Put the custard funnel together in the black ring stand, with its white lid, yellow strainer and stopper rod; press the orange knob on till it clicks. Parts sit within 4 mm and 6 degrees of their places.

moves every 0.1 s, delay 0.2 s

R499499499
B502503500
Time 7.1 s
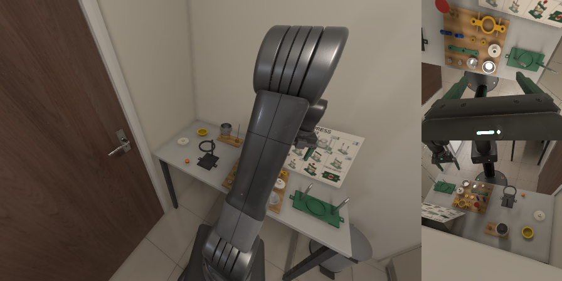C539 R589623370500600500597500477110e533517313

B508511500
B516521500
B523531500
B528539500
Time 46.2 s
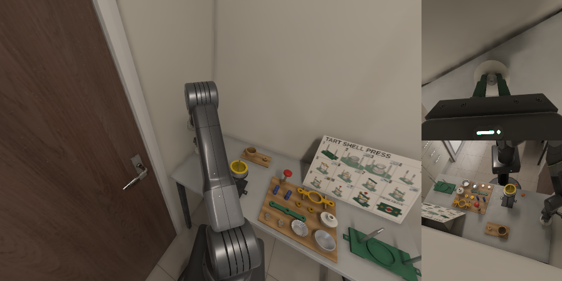C539 R485676443485597521580500560022e494552366

R510450487
R513452483
R516456479
R519459476
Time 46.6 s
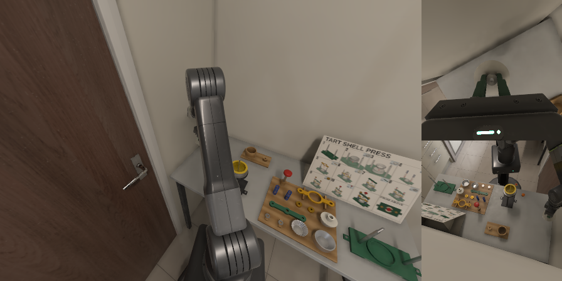C539 R488651438485597521580500559022e500536351

R522464471
R525468467
R527473465
R528478463
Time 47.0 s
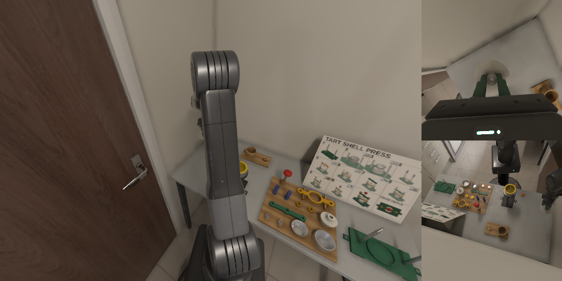C539 R497634427485597521580500559022e506525335

R530484461
R531488460
R531492459
R531495459
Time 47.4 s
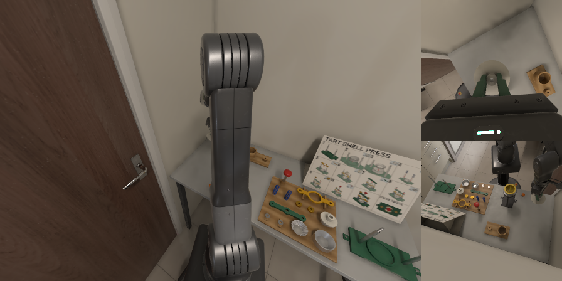C539 R508626413485597521580500560022e511519323

R531498459
R531499459
R531500460
R529501462
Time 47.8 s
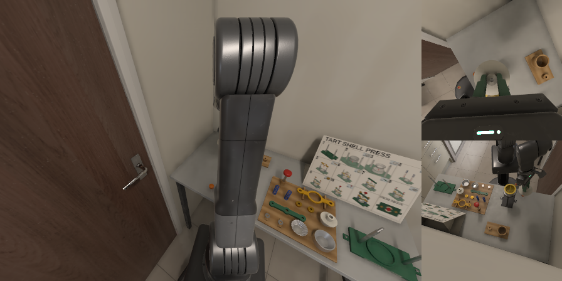C539 R521624396484596521580500560022e515514309

R523506470
R516510478
R509507489
hold
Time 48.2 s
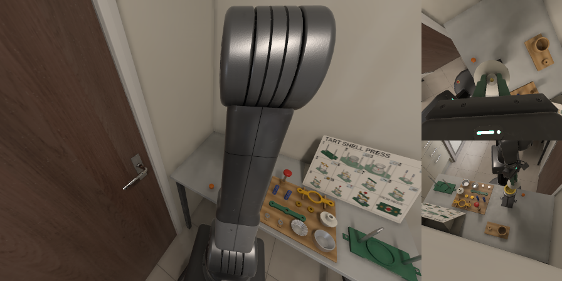C539 R534626379484596521580500559022e518512298

R500500500
hold
hold
hold
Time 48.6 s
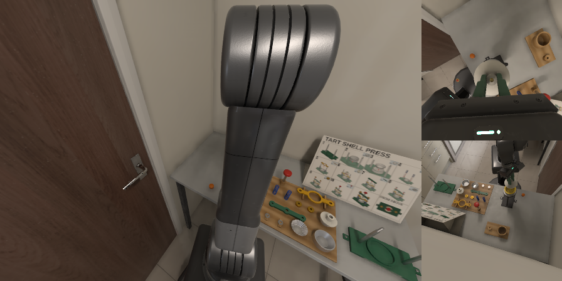C539 R536627377485597521580500560022e518512298

hold
R500500500
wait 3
R500509500
R500518500
R500522500
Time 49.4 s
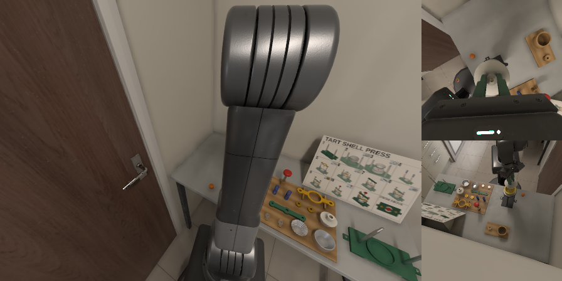C539 R536627378485597521580500560022e518512298

R500522499
R500523499
R500522499
R500518499
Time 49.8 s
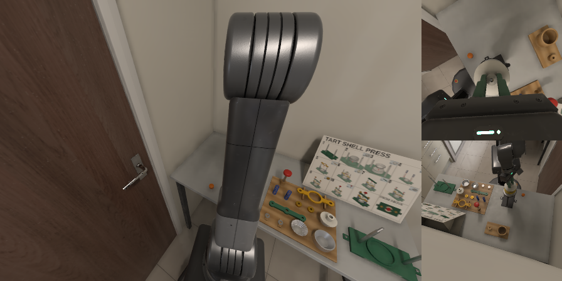C539 R536637378485597521580500560022e519513305

R500513499
R500507499
hold
hold
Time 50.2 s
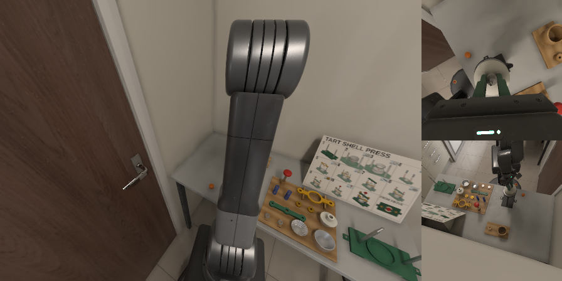C539 R536645377485597521580500559022e520515313

R500500500500500500528
hold
hold
hold
R500499499
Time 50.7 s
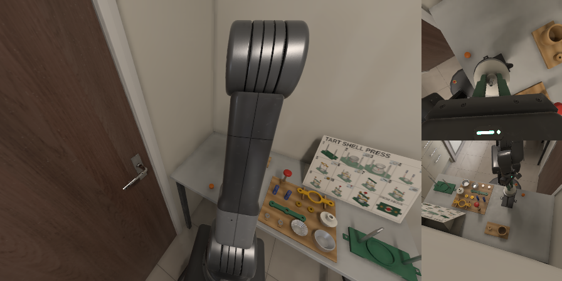C539 R536645378485597521580500559033e520515313

hold
hold
hold
R500484500
R499467500
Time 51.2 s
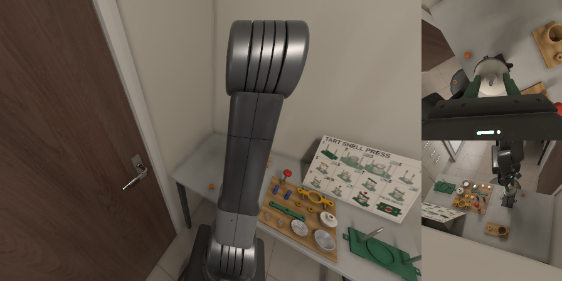C539 R536645378485597521580500559050e520515313

R494458499
R487458499499499500500
R472471499497498498500
R459490500496497497500
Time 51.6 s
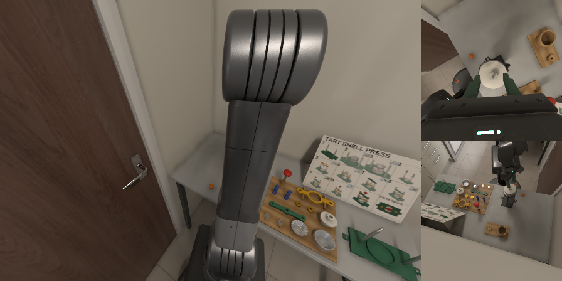C539 R533629378485597520580500560050e517512299

R455508500496496496500
R458521500495496496500
R464532500495496497500
R472540500496496497500
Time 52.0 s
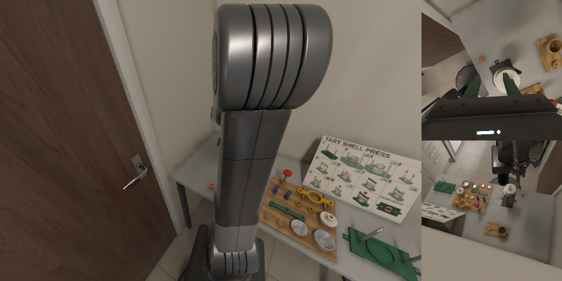C539 R515630378490599513577499564050e514512299

R479545499496496497500
R485548499496496497500
R490549498496496497500
R493549498496496497500
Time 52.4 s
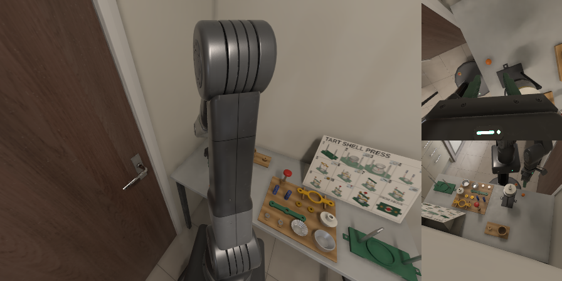C539 R506646377494600507573499568050e509515312

R495547498496497497500
R497545498497497497500
R499539499
R500530499
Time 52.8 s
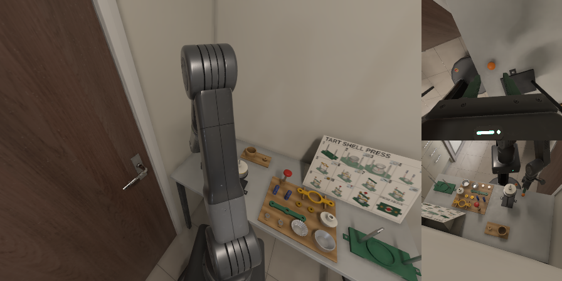C539 R503670377500600500569500572050e498527339

R501516499
hold
hold
hold
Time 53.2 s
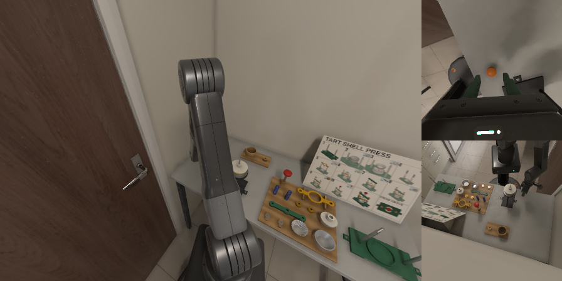C539 R503679377500600500569500573050e496533346

R500500499
hold
R500504499
R501512499
R501519499
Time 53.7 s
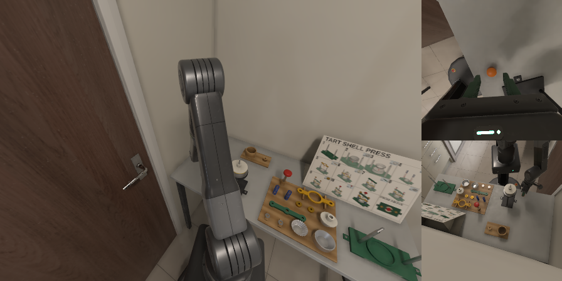C539 R503679377500600500569500573050e495534347

R500521499
R500518499
R500514499
R501509499
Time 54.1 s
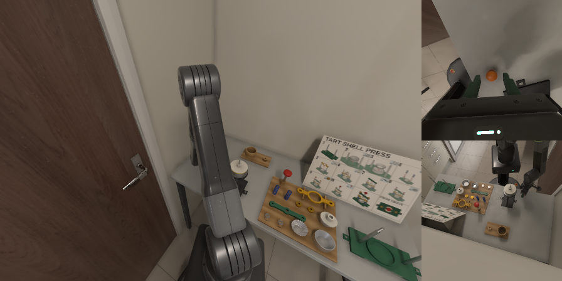C539 R503686377500600500569500573050e493539353

R501504499
hold
hold
hold
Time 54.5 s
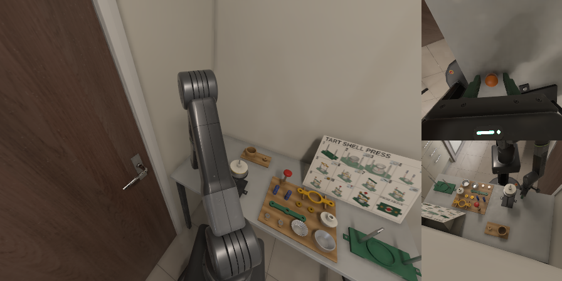C539 R503691376500600500569500573050e492542357

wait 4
R500499499500500500460
R500499499500500500460
R501499499500500500460
hold
hold
R500500499500500500468
hold
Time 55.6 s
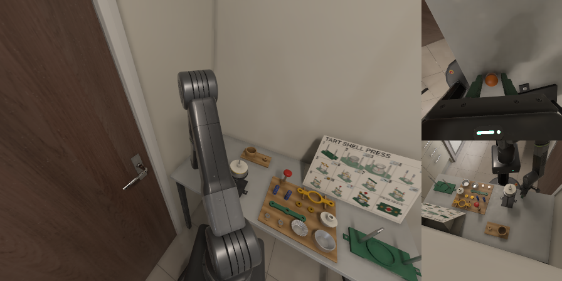C539 R503691376500600500569500573027e492542357

hold
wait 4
R500483499
R501465499
R502453498
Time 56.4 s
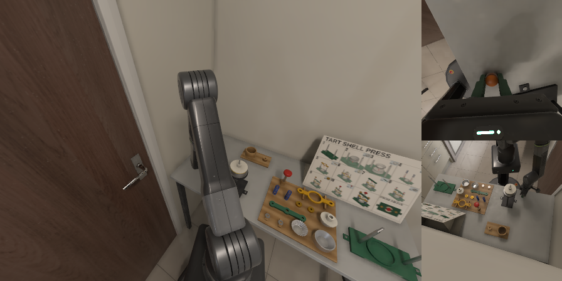C540 R503688376500600500569500573026e493540354

R503450498
R504448499
R505448500
R508448500
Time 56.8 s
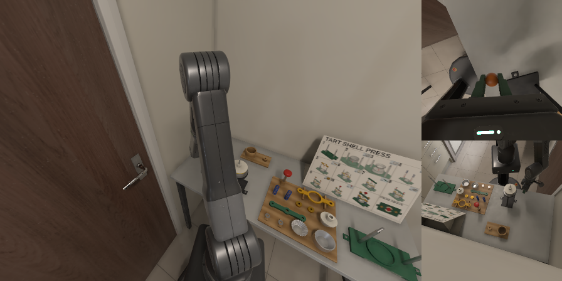C539 R503670376500600500569500573026e498529340

R511449500
R515450500
R520452500
R528457500
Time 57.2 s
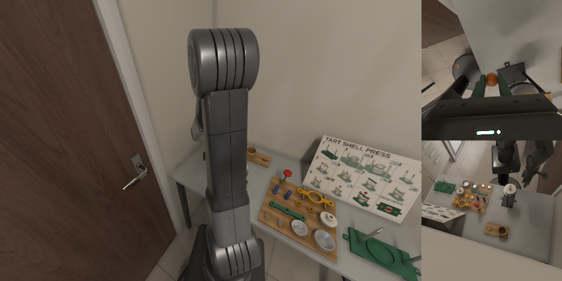C539 R507647376500600500569500573026e506518320

R535463500500500500500
R541474500
R544486500
R540497501
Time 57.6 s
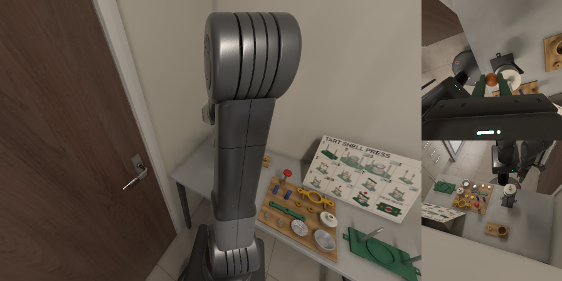C539 R523628377499600500569500573026e514513304

R532503500
R518503500
R506501500
hold
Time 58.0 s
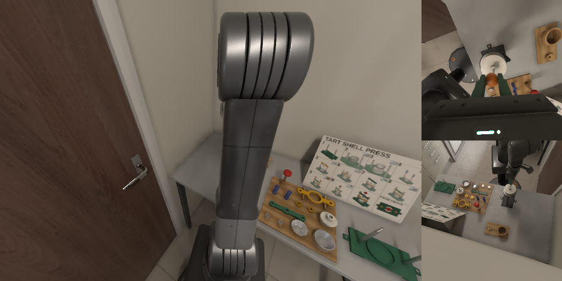C539 R536628377499600500569501573026e516513305

hold
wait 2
R500501500
hold
hold
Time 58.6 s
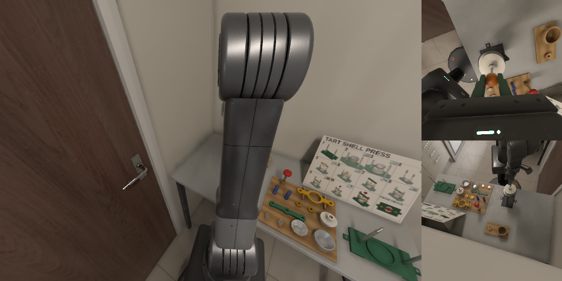C539 R536628377500600500569500573026e517513305

hold
R500500500
R500503500
R500505499
R499505499
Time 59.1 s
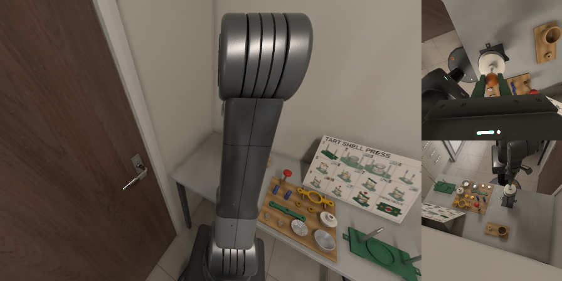C539 R536628377500600500569500573026e517514306

R499505499
R500506499
R501506499
R500505499
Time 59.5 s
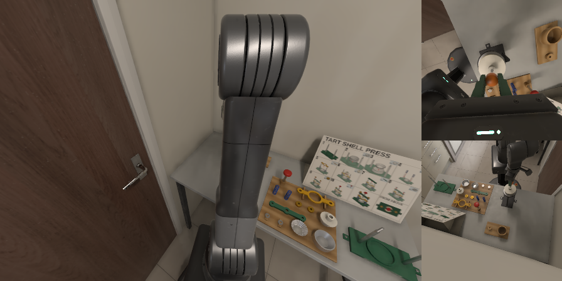C539 R536631377500600500569500573026e517514308

R500505499
R500505500
R500505499
R500505499
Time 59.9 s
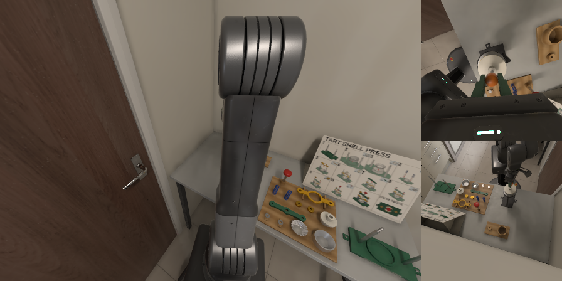C539 R536633377500600500569500573026e517514310

R500505499
R500505499
R500507499
R500500500
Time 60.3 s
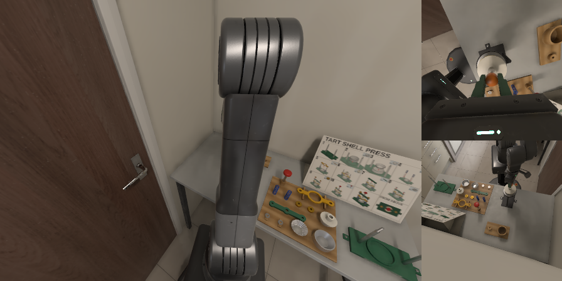C539 R536635377500600500569500573026e517515311

R500499499
hold
hold
hold
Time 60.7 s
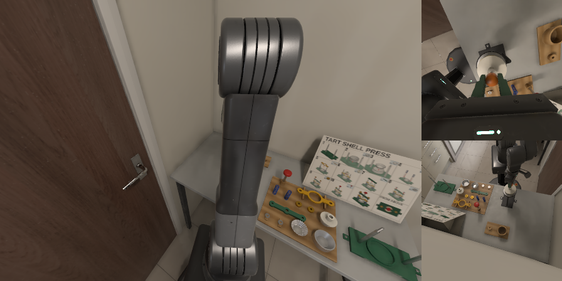C539 R536635377500600500569500573026e517515311

hold
R500500499500500500521
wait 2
R500499499
hold
